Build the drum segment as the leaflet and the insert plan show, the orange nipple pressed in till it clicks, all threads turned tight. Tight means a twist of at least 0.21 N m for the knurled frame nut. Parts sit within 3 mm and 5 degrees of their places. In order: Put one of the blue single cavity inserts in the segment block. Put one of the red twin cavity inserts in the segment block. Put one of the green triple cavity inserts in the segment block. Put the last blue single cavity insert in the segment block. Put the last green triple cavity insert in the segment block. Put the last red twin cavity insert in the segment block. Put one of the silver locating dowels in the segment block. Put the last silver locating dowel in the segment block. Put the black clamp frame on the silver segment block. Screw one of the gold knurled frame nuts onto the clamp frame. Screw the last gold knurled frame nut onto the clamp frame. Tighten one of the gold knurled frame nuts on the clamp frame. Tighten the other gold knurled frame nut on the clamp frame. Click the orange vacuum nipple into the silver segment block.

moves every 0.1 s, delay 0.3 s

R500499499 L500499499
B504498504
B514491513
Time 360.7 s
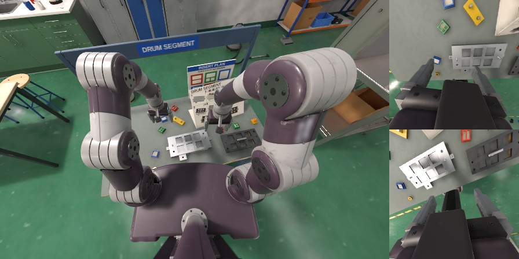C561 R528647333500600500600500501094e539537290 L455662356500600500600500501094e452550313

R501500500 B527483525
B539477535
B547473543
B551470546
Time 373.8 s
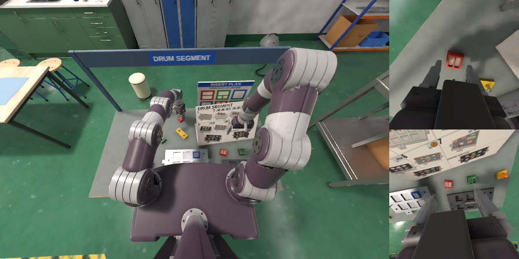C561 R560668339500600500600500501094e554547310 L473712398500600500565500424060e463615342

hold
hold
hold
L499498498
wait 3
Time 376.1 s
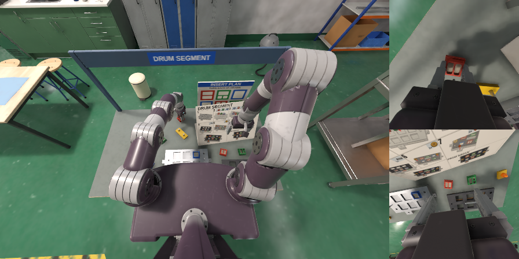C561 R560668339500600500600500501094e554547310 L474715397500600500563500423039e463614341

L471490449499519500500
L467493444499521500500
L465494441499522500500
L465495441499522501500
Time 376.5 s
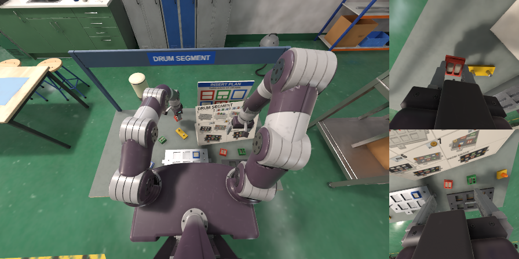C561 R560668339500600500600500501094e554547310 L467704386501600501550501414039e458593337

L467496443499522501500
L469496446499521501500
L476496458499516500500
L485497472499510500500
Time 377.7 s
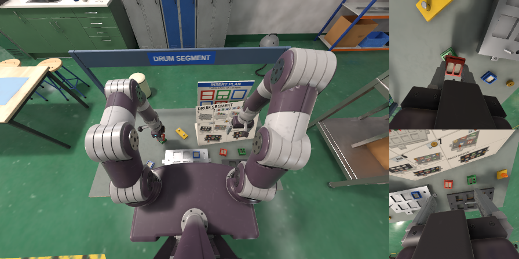C561 R561668339500600500600500501094e554547310 L444701348500600500501500400039e445577325

B463465502
B458461502
B458460502
L499500501 B462464502
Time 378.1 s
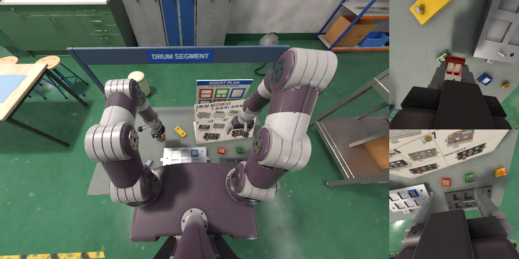C561 R562668337501600500600499501094e559547306 L445701346501600500501500400039e449577321

B469471502
B480481501
hold
hold
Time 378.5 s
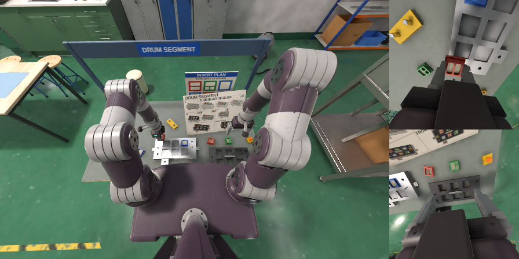C561 R560668340500600500600500501094e554548311 L443700349500600500501500400039e445577326

hold
hold
hold
hold
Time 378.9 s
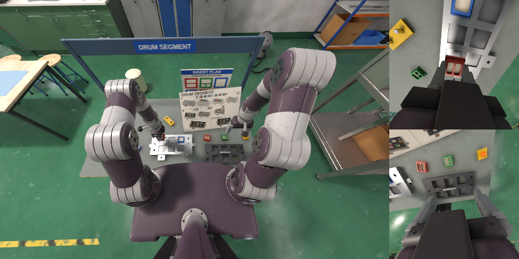C561 R560668339500600500600500501094e554547311 L443701348500600500501500400039e444577326

hold
hold
hold
L499503500
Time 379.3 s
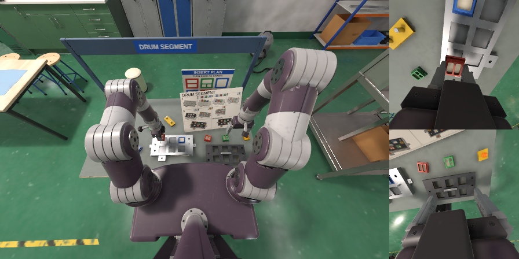C561 R560668339500600500600500501094e554547311 L444701348500600500501500400039e445577326

L500508499
L501515499
L501520500
L501517501
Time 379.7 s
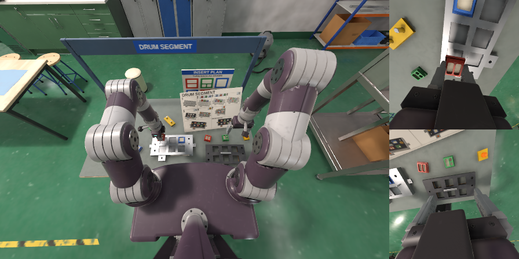C561 R561668339500600500600500501094e554547310 L444702348500600500501500400039e445579326

L500511501
L500505500
hold
hold
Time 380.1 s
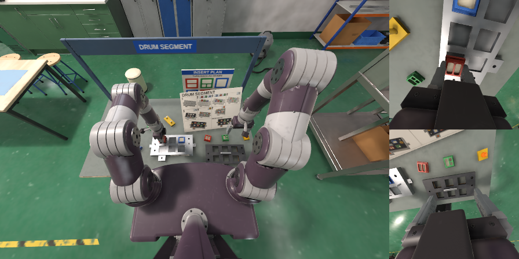C561 R561668339500600500600500501094e554547310 L444709348500600500501500400039e445585329

hold
L501500498
L501501498
L501502498
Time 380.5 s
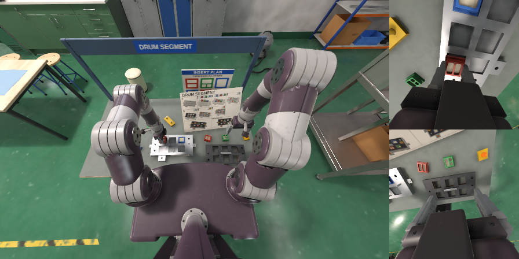C561 R561668339500600500600500501094e554547310 L444710349500600500501500400039e445585329

L501502498
L501502498
L501503498
L500504499
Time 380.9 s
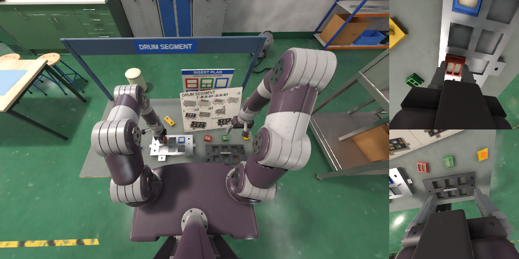C561 R561668339500600500600500501094e554547310 L444711348500600500501500400039e445586329

L500504499
L500504499
L500503499
L500503499
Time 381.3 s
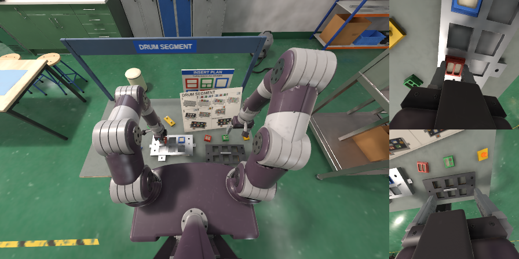C561 R561668339500600500600500501094e554547311 L445713348500600500501500400039e445588330

L500503499
hold
L500501499
hold
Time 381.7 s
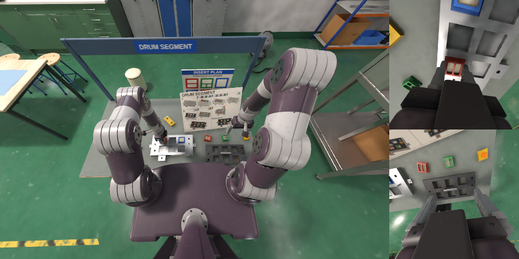C561 R561668339500600500600500501094e554547310 L444714348500600500501500400039e445589330

hold
L500499499
hold
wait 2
L500499499500500500511
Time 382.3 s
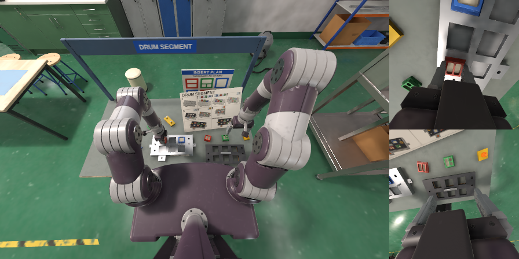C561 R561668339500600500600500501094e554547310 L445714348500600500501500400039e445589330

hold
hold
hold
L500497499
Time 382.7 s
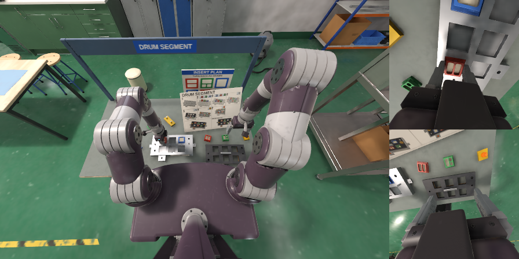C561 R561668339500600500600500501094e554547310 L444714348500600500501500400050e445589330

L500491499
L498486501500499500500
L493483506500495500500
L486485515500489500510
L475491527500481500500
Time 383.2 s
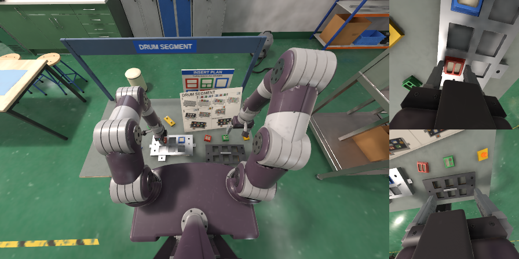C561 R561668339500600500600500501094e554547310 L444712348500600500501500400050e445587329

L467498535500475500500
L461500541500471500500
L460500542500471500500
L461499541500471500500
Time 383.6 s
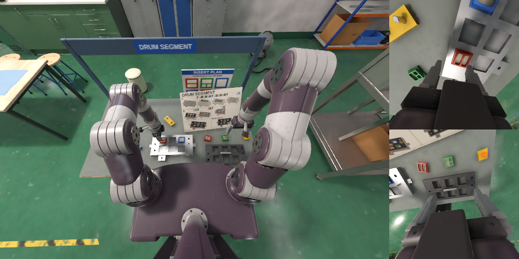C561 R560668339500600500600500501094e554547311 L437707357500600500521500402060e439586331

L466500535500474501500
L475504526501481501500
L485509515501489501500
L493512507501494501500
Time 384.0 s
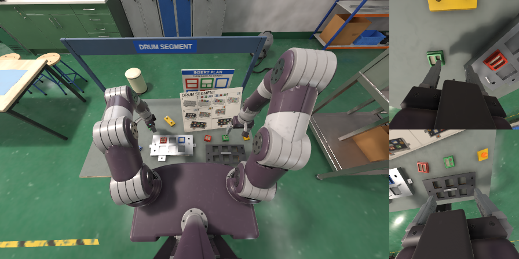C561 R561668339500600500600500501094e554547310 L422708374501600499559499419060e431596335

L499510502
L501505499
hold
hold
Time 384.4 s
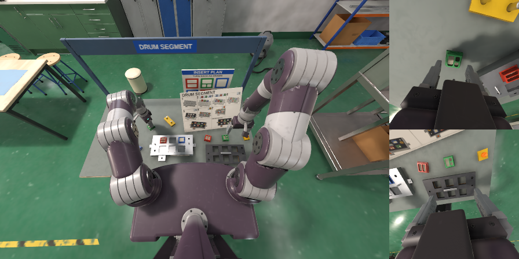C561 R561668339500600500600500501094e554547310 L416712380500600499570499429060e429602336

L500504499
L500509499
L500512499
L500512499
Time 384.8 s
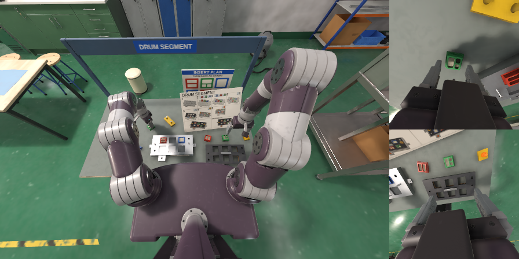C561 R561668339500600500600500501094e554547310 L416713380500600500570500429060e429603336

L500511499
L500508499500500500460
L501504499500500500460
L501501499501500500460
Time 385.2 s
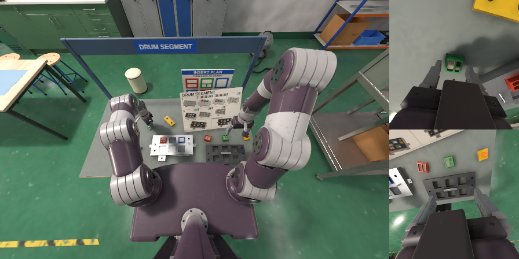C561 R561668339500600500600500501094e554547310 L416718380500600500570500429060e428608337

L501500499501500500490
L500499499500499500490
L500492499500499500490
L501482498500500500500
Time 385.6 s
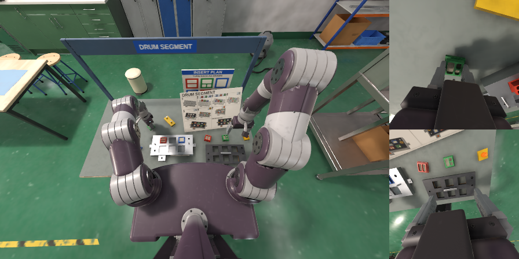C561 R561668339500600500600500501094e554547311 L416720381500600500570500429039e428609337

L504468497500502500500
L509460493500504500500
L521467485500510500500
L534480475499517500500
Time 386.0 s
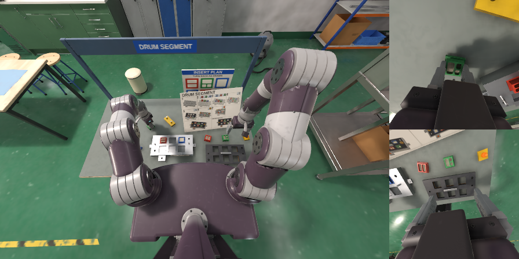C561 R561668339500600500600500501094e555547310 L416715380500600500570500429039e429602336

L545492468499522500500
L551497464499525499500
L554499462499526499500
L553499462499526499500
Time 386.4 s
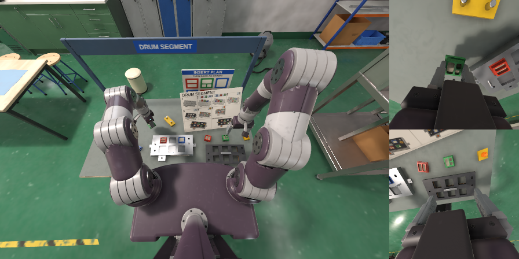C561 R561668339500600500600500501094e554547310 L426704373499600501557501418039e436588333

L551499463499525499500
L548500465499524499500
L536505474500518499500
L524511483500512499500
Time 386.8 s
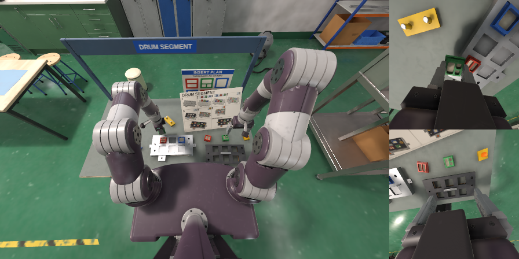C561 R561668339500600500600500501094e554547310 L447704358500600500524500403039e450582329

L511514491
L503513496500502500500
L500508499
hold
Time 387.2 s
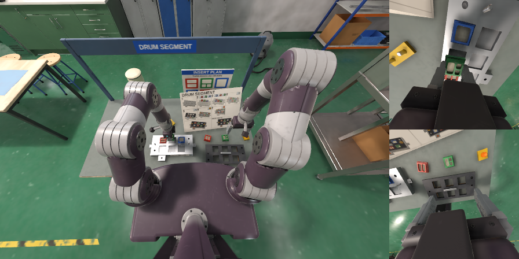C561 R560668339500600500600500501094e554547311 L460707349500600500501500400039e457583328

R500499498
hold
hold
L500500499
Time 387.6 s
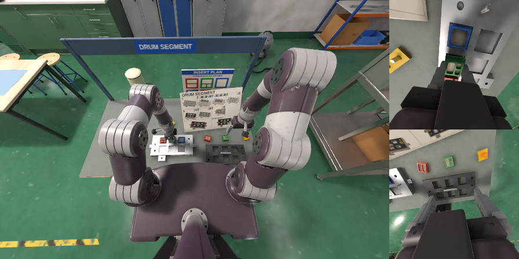C561 R561668339500600500600500501094e554547310 L461710348500600500500500400039e458585329

L500502499
L500503499
L500502499
L500503499
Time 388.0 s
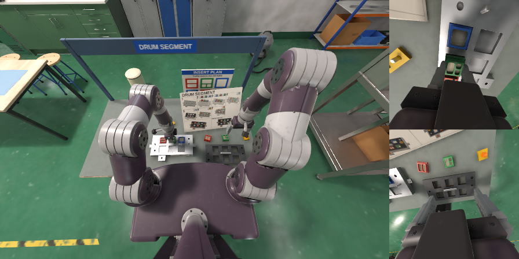C561 R561668339500600500600500501094e554547310 L461711348500600500500500400039e458586329

L500503499
L500504499
L500504499
L500505499
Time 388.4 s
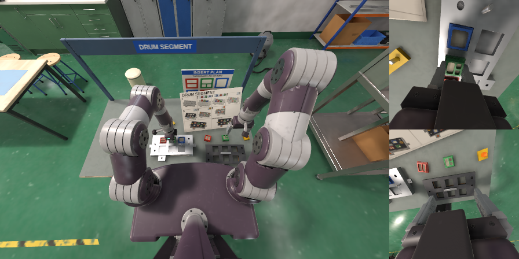C561 R561668339500600500600500501094e554547310 L461712348500600500500500400039e458587330

L501504500
L501503500
L501503499
hold
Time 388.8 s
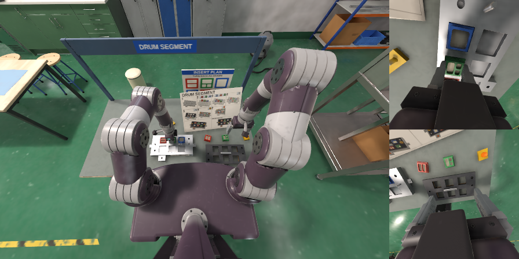C561 R561668339500600500600500501094e554547310 L461714348500600500501500400039e458589330

hold
L500499499
hold
hold
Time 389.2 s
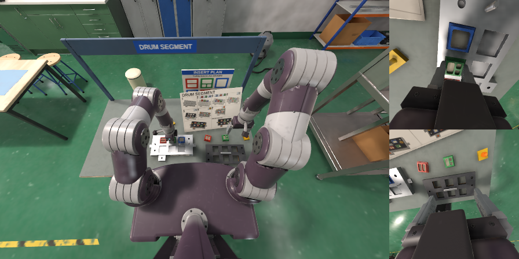C561 R561668339500600500600500501094e554547311 L461715349500600500501500400039e458590331

hold
hold
hold
L501499499500500500510
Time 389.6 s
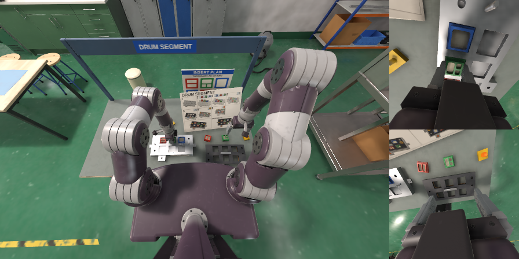C561 R561668339500600500600500501094e554547310 L461714348500600500501500400039e458589330

hold
hold
hold
L499496499
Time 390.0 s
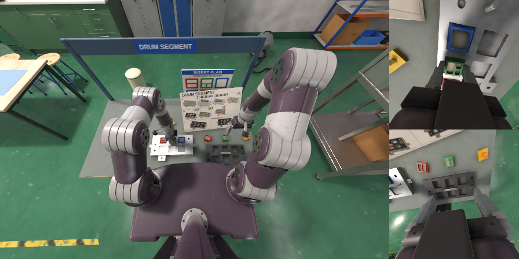C561 R561668339500600500600500501094e554547310 L461714348500600500501500400049e458589330

L499489499
L497481498500499499500
L493474497500496500500
L482476495500491500510
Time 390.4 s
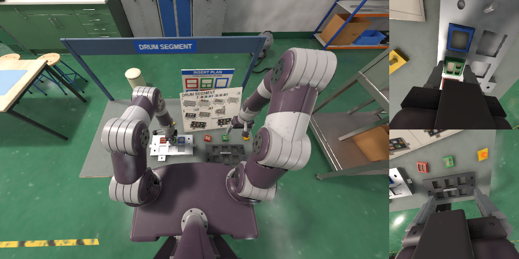C561 R561668339500600500600500501094e554547310 L461712348500600500501500400049e458588330

L467485492500483500500
L454494488499476500500
L444499486499471500500
L441500485500469500500
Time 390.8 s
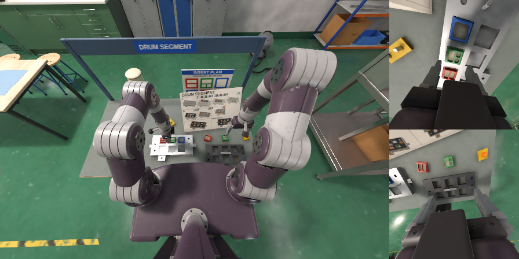C561 R560668339500600500600500501094e554547311 L451704346500600500518500402059e452579327

L439500484500468500500
L439500484499468501500
L440500484499469501500
L442501484499470501500
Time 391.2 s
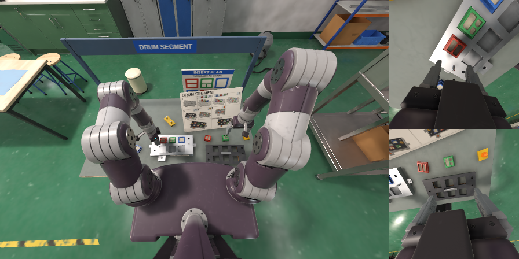C561 R561668339500600500600500501094e554547310 L431704342501600500554500416059e434579323

L446501486500472501500
L456506488500477501500
L472514493500485502500
L486520495499492501500
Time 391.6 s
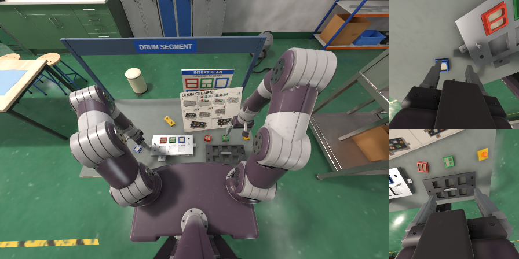C561 R561668339500600500600500501094e555547311 L405704336502600500586499449059e417580318

L495519497
L499512499500499501500
L500505499
hold
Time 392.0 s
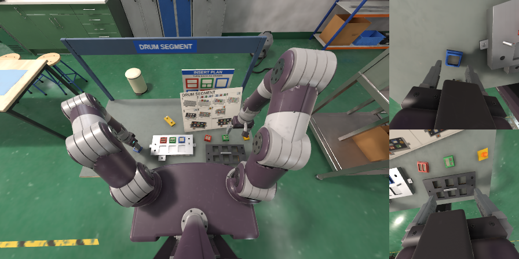C561 R561668339500600500600500501094e555547310 L399712335501600500591499458059e411587317

hold
hold
hold
hold
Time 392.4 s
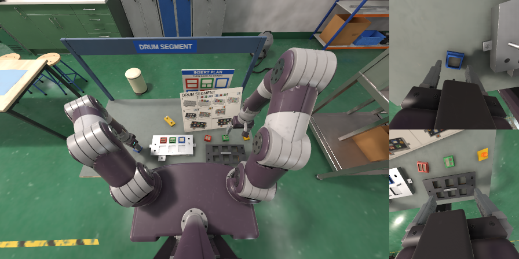C561 R561668339500600500600500501094e555547311 L399712335500600500591500458059e411588318

L502500500
hold
L501499499
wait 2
L501504499
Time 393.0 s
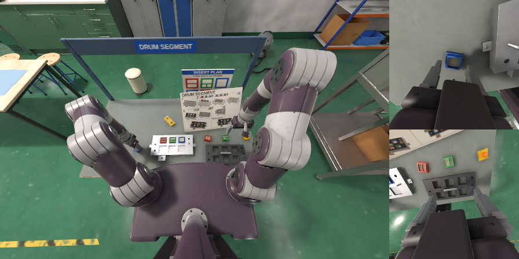C561 R561668339500600500600500501094e555547311 L399713335500600500591500458059e411588318

L501509500
L500512500500499500500
L500512500
L501511499
L501508499500500500460
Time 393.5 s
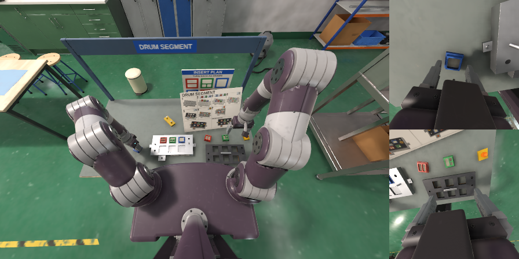C561 R561668339500600500600500501094e554547311 L399715335500600500591499458059e410591319

L500504499500500500460
L500501499501500500460
L500500499501500501490
L500498499500500500490
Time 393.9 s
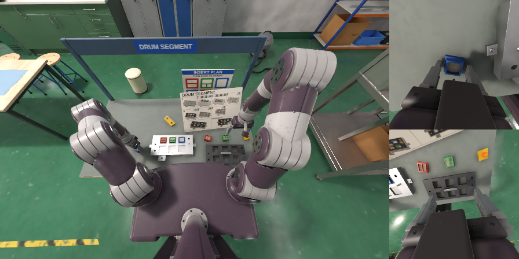C561 R561668339500600500600500501094e555547311 L399720335501600499591499459039e410595319

L501492499500500500490
L501482500
L502467499
L506457499500499500500
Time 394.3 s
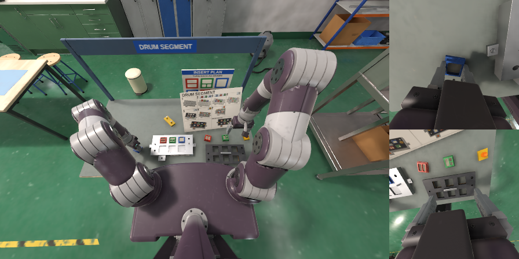C561 R561668339500600500600500501094e554547311 L399719335501600500591499459039e410594319

L518460498500495500500
L532471497499491499500
L547485497499488499500
L557494497499485499500
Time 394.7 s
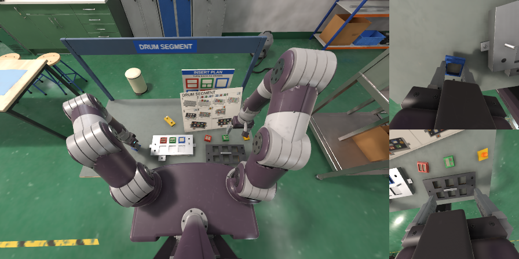C561 R561668339500600500600500501094e555547311 L403704335500600501592501462039e415580316

L562499496500483499500
L562499495500483499500
L557501495500485499500
L548504496500487499500
